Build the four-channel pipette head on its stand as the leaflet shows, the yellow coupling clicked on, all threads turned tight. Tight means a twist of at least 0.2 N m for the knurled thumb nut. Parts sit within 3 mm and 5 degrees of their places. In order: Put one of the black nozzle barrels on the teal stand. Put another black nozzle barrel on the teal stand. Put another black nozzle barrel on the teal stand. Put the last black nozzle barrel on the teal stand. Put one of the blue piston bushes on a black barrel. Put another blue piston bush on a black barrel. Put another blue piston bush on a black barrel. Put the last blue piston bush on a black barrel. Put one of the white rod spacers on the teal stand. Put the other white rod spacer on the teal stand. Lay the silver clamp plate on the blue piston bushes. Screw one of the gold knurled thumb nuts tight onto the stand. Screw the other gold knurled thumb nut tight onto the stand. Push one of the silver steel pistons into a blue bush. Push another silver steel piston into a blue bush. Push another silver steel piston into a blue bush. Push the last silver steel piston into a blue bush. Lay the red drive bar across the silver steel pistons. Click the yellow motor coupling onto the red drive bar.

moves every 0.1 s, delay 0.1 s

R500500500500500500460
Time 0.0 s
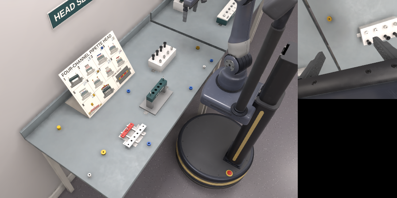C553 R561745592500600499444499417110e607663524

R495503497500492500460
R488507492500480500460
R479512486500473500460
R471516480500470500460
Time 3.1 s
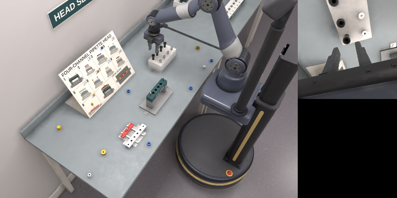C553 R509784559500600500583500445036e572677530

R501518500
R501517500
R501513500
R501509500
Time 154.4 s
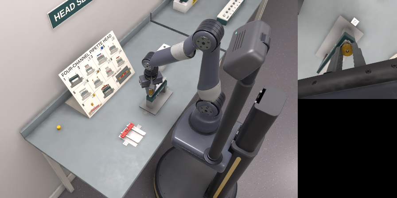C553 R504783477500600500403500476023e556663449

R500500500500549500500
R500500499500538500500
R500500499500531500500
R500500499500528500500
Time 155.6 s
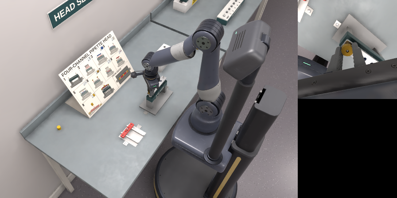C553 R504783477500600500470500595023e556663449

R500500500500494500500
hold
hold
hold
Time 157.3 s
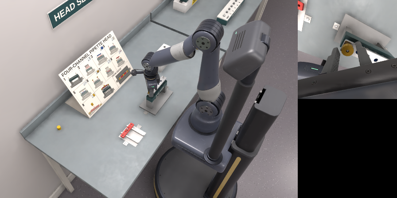C553 R504783477500600500483500599038e556663449

R512483516500484500500
R522492531500468500500
R528500540500461500500
R529504543500460499500
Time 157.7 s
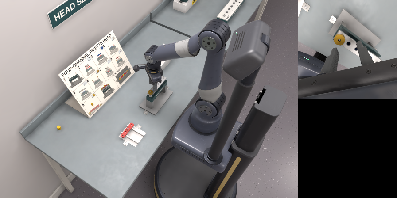C553 R509776484500600500459500591042e562662448

R530507544500460499500
R530508544500460500500
R530508544500460500500
R530508545501459499500
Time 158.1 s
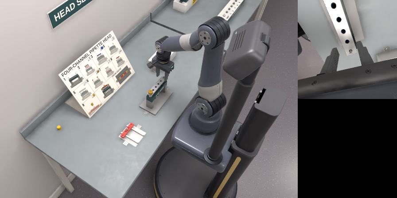C553 R521779502500600499415500553042e561663455

R530509544501460499500
R530509544500460499500
R530509544500460499500
R529510544500460500500
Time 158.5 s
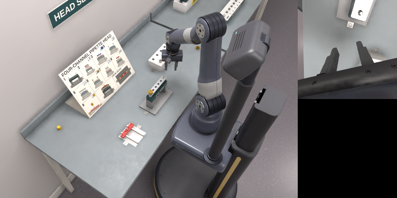C553 R534783522500600499400500494042e561666466

R529510544501460500500
R530510544501460500500
R530510543501460499500
R529511543500460499500
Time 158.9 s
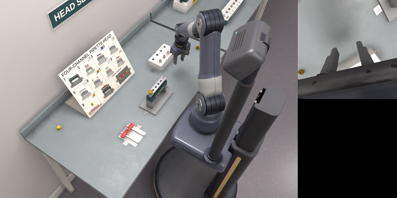C553 R547787541499600500421499438042e563671480

R529511543500459499500
R529511544500459500500
R529511543501460500500
R529511543501460500500
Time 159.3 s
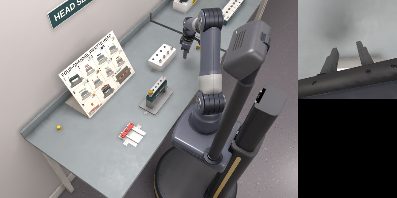C553 R560792560500600499471499404042e567679495

R529512542500460499500
R529512542500460499500
R528513542501460500500
R528513541501460500500
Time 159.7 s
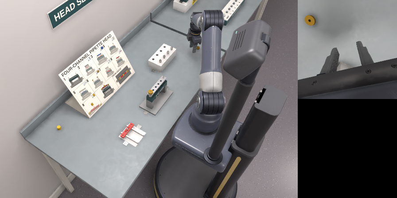C553 R573797579500600499530499405042e573692508

R525513537500460500500
R522513532500462500500
R516512523501476500500
R510510514
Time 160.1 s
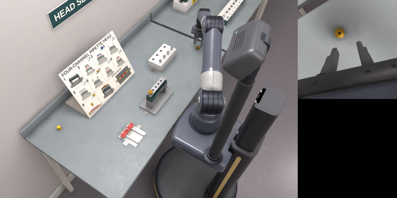C553 R584803595500600499578500438042e579708519

R505505507
hold
hold
hold
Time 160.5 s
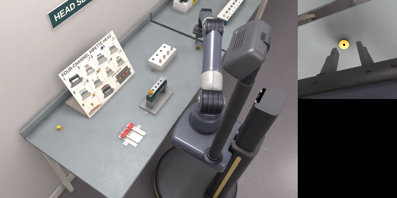C553 R587806599500600500583500444042e580713522

hold
hold
R499499498
hold
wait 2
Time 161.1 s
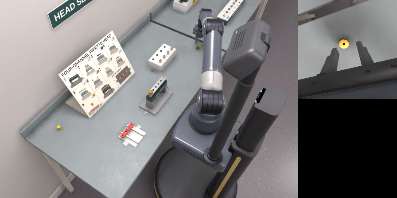C553 R587806599500600500583500444042e580713522

R496504502
R494509504
R495512503
R499511501
R500511499
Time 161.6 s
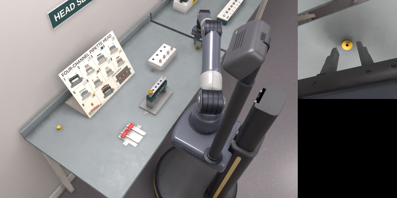C553 R585810601500600500583500444042e579716523

R500510499
R500507499
R500505499
hold
